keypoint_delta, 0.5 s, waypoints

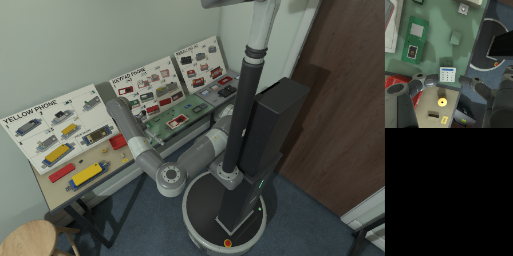R -264 829 713, 19 97 16, 82 -6 -57, 41, tips 0 -33 158, 30 124 158, 0 31 160, -30 124 158. Base. Camera 859, 0 72 70, 100 0 0

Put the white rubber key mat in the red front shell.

R499515500498500503505499498t500499500i500501500m500500500r500501500
